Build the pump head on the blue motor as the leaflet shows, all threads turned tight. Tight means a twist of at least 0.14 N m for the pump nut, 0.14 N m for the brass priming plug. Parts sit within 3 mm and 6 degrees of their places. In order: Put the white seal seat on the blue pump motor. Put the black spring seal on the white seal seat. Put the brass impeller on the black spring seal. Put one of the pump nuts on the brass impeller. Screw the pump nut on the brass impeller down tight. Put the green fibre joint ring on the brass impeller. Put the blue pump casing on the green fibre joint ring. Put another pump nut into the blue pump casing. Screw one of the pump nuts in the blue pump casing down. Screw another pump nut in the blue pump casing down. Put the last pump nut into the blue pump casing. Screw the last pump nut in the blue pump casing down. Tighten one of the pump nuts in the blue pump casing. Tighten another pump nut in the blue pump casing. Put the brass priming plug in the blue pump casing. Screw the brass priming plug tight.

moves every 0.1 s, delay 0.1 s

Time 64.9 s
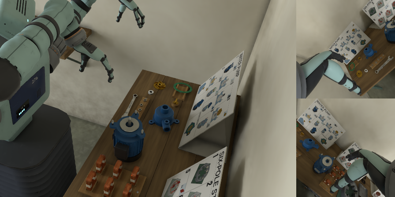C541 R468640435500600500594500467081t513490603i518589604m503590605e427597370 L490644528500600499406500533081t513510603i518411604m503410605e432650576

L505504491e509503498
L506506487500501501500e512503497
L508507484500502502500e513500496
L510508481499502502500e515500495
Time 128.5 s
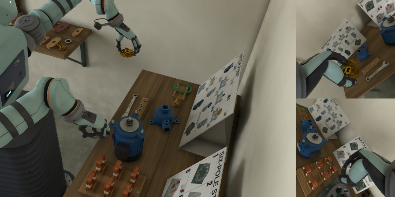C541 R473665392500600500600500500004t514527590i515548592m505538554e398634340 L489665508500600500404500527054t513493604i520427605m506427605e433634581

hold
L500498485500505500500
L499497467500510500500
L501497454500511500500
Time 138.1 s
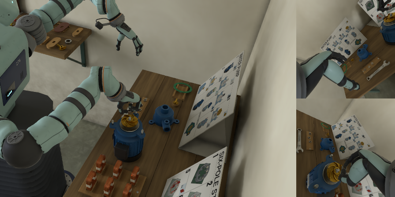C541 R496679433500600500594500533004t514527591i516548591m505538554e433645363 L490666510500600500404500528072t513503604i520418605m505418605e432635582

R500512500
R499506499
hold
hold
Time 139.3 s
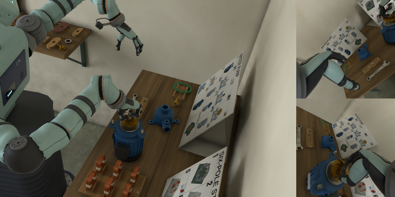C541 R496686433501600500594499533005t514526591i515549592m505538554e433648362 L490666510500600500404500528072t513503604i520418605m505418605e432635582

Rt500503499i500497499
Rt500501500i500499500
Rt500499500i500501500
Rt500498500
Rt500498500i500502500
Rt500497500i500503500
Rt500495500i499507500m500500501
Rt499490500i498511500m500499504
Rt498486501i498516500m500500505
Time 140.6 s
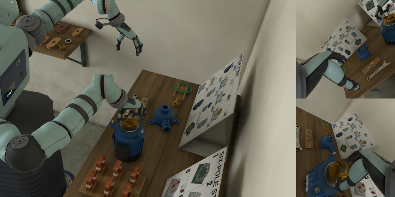C541 R499685434500600500594500533044t513502601i512581603m505537561e435648365 L490665510500600500404500528072t513503604i520418605m505418605e432635582

R516496504t498487502i501508501
R512498505t501492499
R508499506t500495498
R504499506t502499500
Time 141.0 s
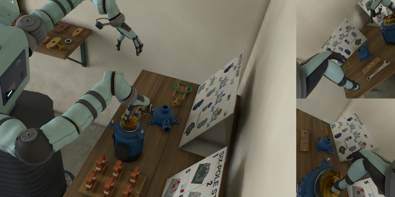C541 R505684437500600500594500533064t512486602i513589604m505537562e438648370 L490666510500600500404500528072t513503604i520418605m505418605e432635582

R502499507
R504498506t503505502
R506499505t502508503
R507499501t500510503
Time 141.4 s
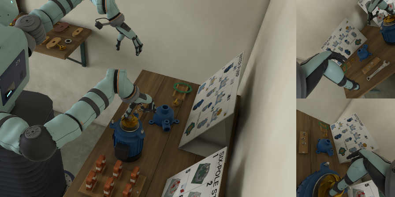C541 R507684439500600500594500533067t516484601i513589604m505537562e440649373 L489665510500600500404500528072t513503604i520418605m505418605e432635582

R508499496t499510503
R509499495t497509502
R507499496t495505501
R493498507t495503500
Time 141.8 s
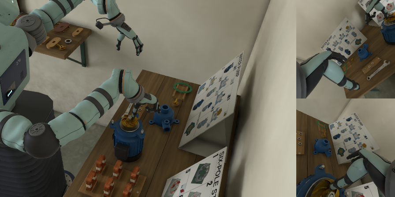C541 R511684439500600500594500533057t515493604i513589604m505537562e441649374 L490666510500600500404500528072t513503604i520418605m505418605e432635582

R479498516t496503501
R479498500
R487499478t499500500
R497499480t500498499
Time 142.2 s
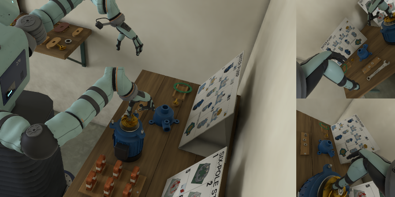C541 R504684439501600500594499533053t516498605i513589604m505537562e438648370 L490666510500600500404500528072t513503604i520418605m505418605e432635582

R504500494t496495497
R506500503t494498498
R505499506t493501499
R505498505t493504500
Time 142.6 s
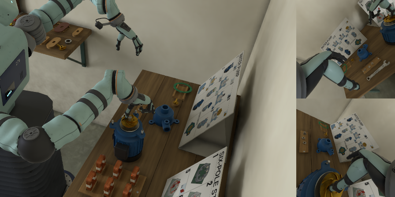C541 R506685439500600500594500533061t516489602i513589604m505537562e439649371 L490665510500600500404500528072t513503604i520418605m505418605e432635581

R507498503t494506501
R508498498t493506501
R508498495
R508499494t492503500
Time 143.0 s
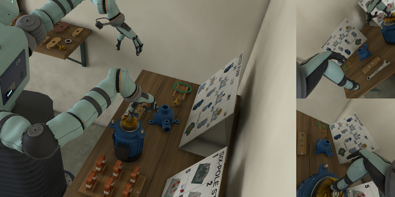C541 R509684439500600500594500533056t514495603i513589604m505537562e440649373 L490666510500600500404500528072t513503604i520418605m505418605e432635582

R507499496t495499500
R494499508t501497500
R480499517t503497500
R479498500t504498500
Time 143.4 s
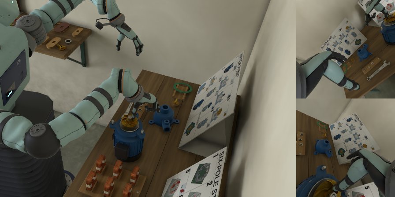C541 R507685442500600500594500533057t509493603i513589604m505537562e441649374 L490666510500600500404500528072t513503604i520418605m505418605e432635582

R487498478t504498500
R496499480t503499500
R503499495t501500500
R506499506t500502500
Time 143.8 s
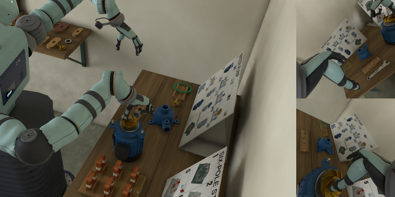C541 R505684436501600500594499533061t514490603i513589604m505537562e438649370 L489665510500600500404500528072t513503604i520418605m505418605e432635582

R505499509
R505499507t499507501
R508499504
R508499499
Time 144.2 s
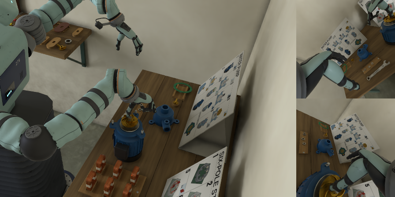C541 R508684440500600500594500533058t516493603i513589604m505537562e440649373 L490666510500600500404500528072t513503604i520418605m505418605e432635581

R506498495t496502500
R506498494t495502500
R508499496t494501500
R505499505t499497500
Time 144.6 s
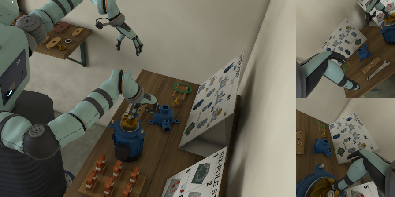C541 R511684438500600500594500533056t513494603i513589604m505537562e441650374 L490665510500600500404500528072t513503604i520418605m505418605e432635582

R500498513
R498498511t501497500
hold
R498499499500500500500
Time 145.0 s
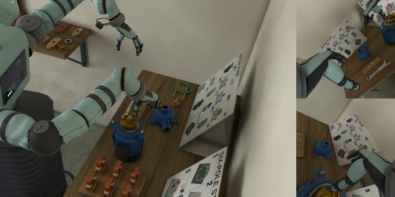C541 R512684442500600500594500533060t513491603i513589604m505537562e442649377 L490666510500600500404500528072t513503604i520418605m505418605e432635582

Rt500499500
Rt500499500
hold
R499498500
hold
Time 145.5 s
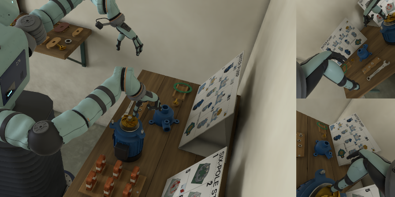C541 R512685442500600500594500533061t513490603i513589604m505537562e442649377 L490666510500600500404500528072t513503604i520418605m505418605e432635582

hold
hold
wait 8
R497498500
R487498503
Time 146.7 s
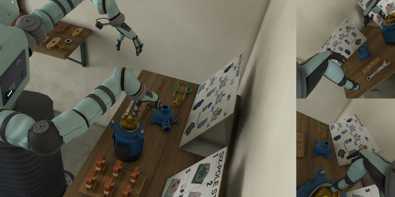C541 R511684442500600500594500533061t513490603i513589604m505537562e442649377 L490666510500600500404500528072t513503604i520418605m505418605e432635582

R478498503
R481498487
R488498473
R497499482
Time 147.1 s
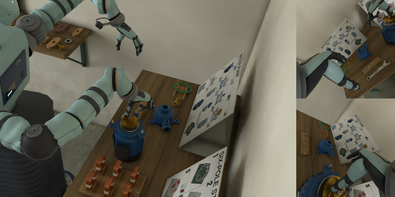C541 R504684438501600500594499533061t513489603i513589604m505537562e438649370 L490666510500600500404500528072t513503604i520418605m505418605e432635582

R504500497
R505499507
R504498508
R505499507
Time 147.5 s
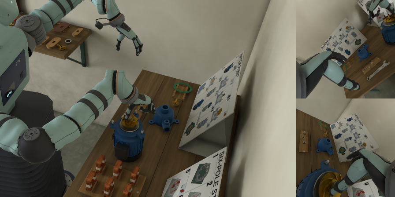C541 R506684438500600500594500534066t512485601i513589604m505537562e439649371 L490665510500600500404500528072t513503604i520418605m505418605e432635581

R507499504t501506502
R508499499t499507502
R508499495t497508502
R508499495t495507502
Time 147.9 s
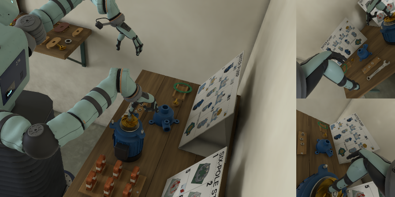C541 R509684439500600500594500533061t518490603i513589604m505537562e440649374 L490666510500600500404500528072t513503604i520418605m505418605e432635582

R506499497t493504501
R492498508t497499500
R478498516
R480498498t500497499e493496488
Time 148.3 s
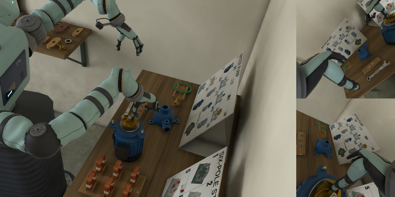C541 R507684442500600500594500533059t512491604i513589604m505537562e441649374 L490666510500600500404500528072t513503604i520418605m505418605e432635582

R488498477e488499479
R497499482e493501488
R504499497
R505499506t500499500
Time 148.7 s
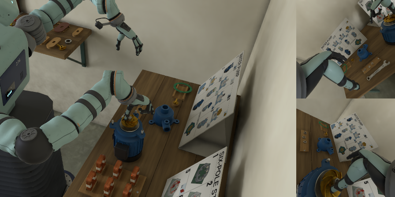C541 R505684437500600500594500533063t512488602i513589604m505537562e438648370 L490665510500600500404500528072t513503604i520418605m505418605e432635582

R504498508t501502500
R505498507t502505502
R507498504t503508503
R508499499t502508503
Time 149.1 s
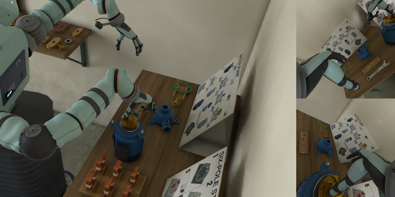C541 R507684440500600500594500533066t516484601i513589604m505537562e440648373 L489665510500600500404500528072t513503604i520418605m505418605e432635581

R508499495t499509503
R508499495t496508502
R506499497t494505501
R492499508t496500500
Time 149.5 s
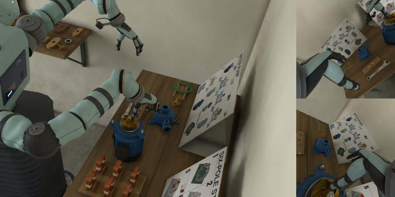C541 R511684439500600500594500533057t515493604i513589604m505537562e441649374 L490666510500600500404500528072t513503604i520418605m505418605e432635582

R479498516t497498499
R480498498t498497499
R488499477t499497499
R497499481t501498499
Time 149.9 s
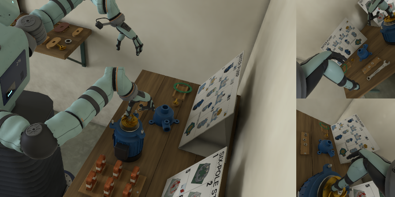C541 R504684438500600500594500533060t513490603i513589604m505537562e438648370 L490666510500600500404500528072t513503604i520418605m505418605e432635582

R504498497t500499500
R505499506
R504499508
R504498507t502505502
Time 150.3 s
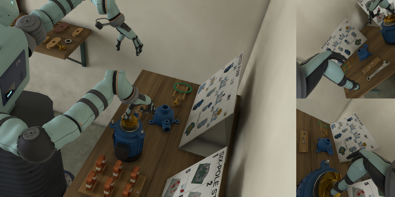C541 R506684438500600500594500534067t511483601i513589604m505537562e439648371 L490665510500600500404500528072t513503604i520418605m505418605e432635581

R506498504t502508503
R508499500t502510504
R508499496t499511504
R509499495t496511503
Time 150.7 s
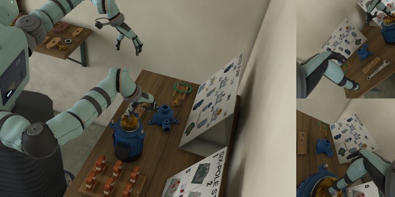C541 R509684439500600500594500533062t519488603i513589604m505537562e440648374 L490666510500600500404500528072t513503604i520418605m505418605e432635582

R509499496t494508502
R505499504t494502500
R500498511
R498498509t498498499
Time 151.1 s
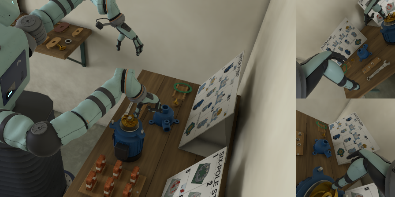C541 R512684441500600500594500533057t512494604i513589604m505537562e442649377 L490666510500600500404500528072t513503604i520418605m505418605e432635582

Rt500497499
R498499500t501496499
hold
hold
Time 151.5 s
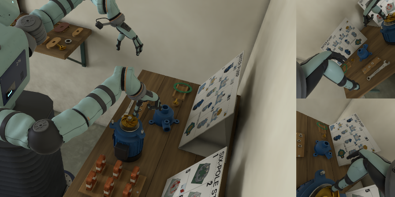C541 R512684442500600500594500533060t512490603i513589604m505537562e442649377 L490666510500600500404500528072t513503604i520418605m505418605e432635582

Rt501499500
hold
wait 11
R497498500
R486498503
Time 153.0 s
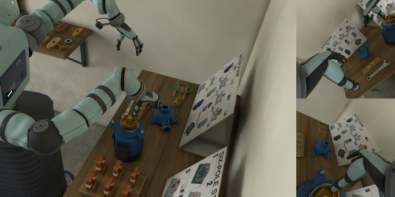C541 R511684442500600500594500533061t513489603i513589604m505537562e442649377 L490666510500600500404500528072t513503604i520418605m505418605e432635582

R477498503
R480498488
R488499473
R497499481
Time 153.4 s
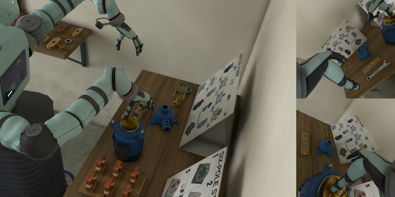C541 R504684438501600500594499533061t513489603i513589604m505537562e438648369 L490666510500600500404500528072t513503604i520418605m505418605e432635582

R504498498
R505499507
R503499509
R504498507t501505502
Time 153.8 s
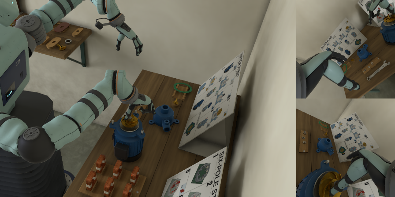C541 R506684438500600500594500534066t511484601i513589604m505537562e439648371 L490665510500600500404500528072t513503604i520418605m505418605e432635581

R506498504
R507499499t501509503
R508499496t499510503
R510499495t496510503
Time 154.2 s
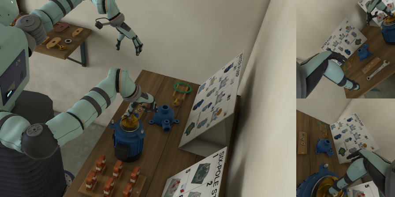C541 R509684439500600500594500533062t519488603i513589604m505537562e440649373 L490666510500600500404500528072t513503604i520418605m505418605e432635582

R508499497t494507502
R492499508t495501500
R478498515t497500500
R479498497t499498499
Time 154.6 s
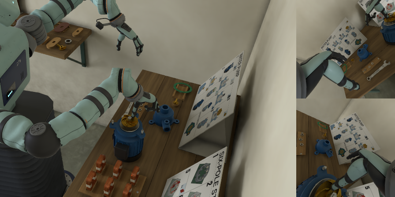C541 R507684442500600500594500533057t512493604i513589604m505537562e441648374 L490666510500600500404500528072t513503604i520418605m505418605e432635582

R488498477t500498499
R498499482t500498499
R504499497t499498499
R505499506
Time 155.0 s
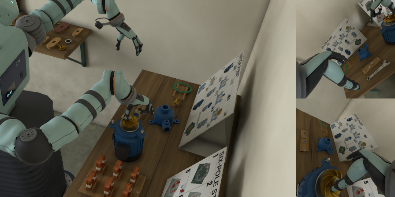C541 R505684437500600500594500533061t512489603i513589604m505537562e438648370 L490665510500600500404500528072t513503604i520418605m505418605e432635582

R504499508
R505498507
R507498505t502505501
R509499500t500506502
